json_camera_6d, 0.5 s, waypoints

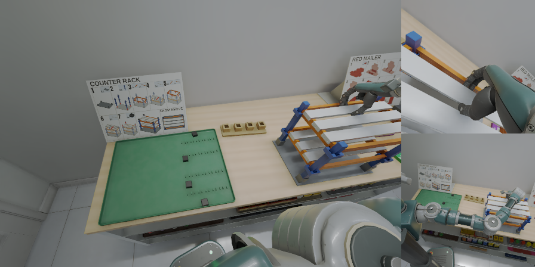R 574 -98 606, 1 62 79, -15 -78 61, 35, tips 15 20 124, 24 71 125, 6 71 125, -10 43 56, -22 42 51. Base. Head -26 51. Camera 1532, 0 -63 -78
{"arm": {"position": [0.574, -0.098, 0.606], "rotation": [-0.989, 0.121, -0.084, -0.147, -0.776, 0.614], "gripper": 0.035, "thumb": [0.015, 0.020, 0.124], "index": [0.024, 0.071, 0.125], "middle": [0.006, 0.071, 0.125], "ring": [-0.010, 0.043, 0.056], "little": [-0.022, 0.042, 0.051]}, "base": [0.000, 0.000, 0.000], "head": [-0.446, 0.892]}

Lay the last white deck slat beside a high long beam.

{"arm": {"position": [0.574, -0.098, 0.606], "rotation": [-0.989, 0.121, -0.084, -0.147, -0.776, 0.614], "gripper": 0.045, "thumb": [0.015, 0.015, 0.124], "index": [0.024, 0.074, 0.126], "middle": [0.006, 0.075, 0.125], "ring": [-0.010, 0.043, 0.056], "little": [-0.021, 0.042, 0.051]}, "base": [0.000, 0.000, 0.000], "head": [-0.445, 0.892]}
